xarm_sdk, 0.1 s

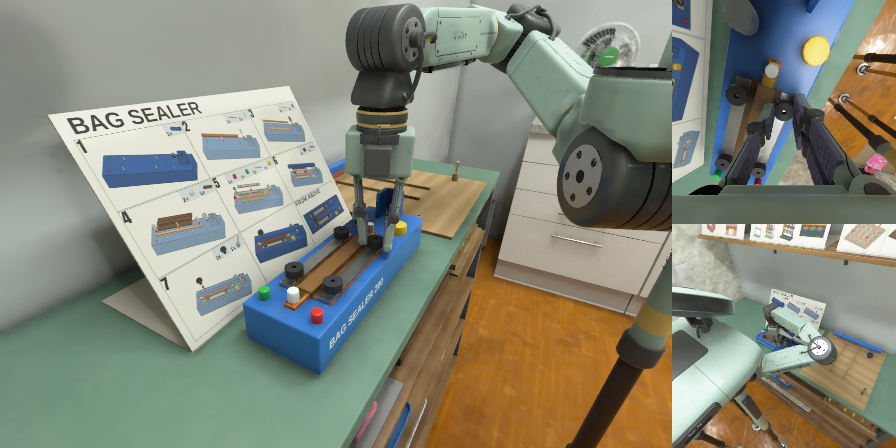R 496 54 91, -1 -1 -100, -94 -35 1, 22. Base. Camera 323 460 323, 46 -77 -45, -86 -51 0
arm.set_servo_cartesian([496.2, 54.1, 91.0, 179.5, -0.2, -69.8])
arm.set_gripper_position(159)
base.move(0.0, 0.0, 0.0)

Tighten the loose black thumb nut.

arm.set_servo_cartesian([496.7, 55.0, 90.1, 179.5, -0.2, -81.6])
arm.set_gripper_position(117)
base.move(0.0, 0.1, 0.0)
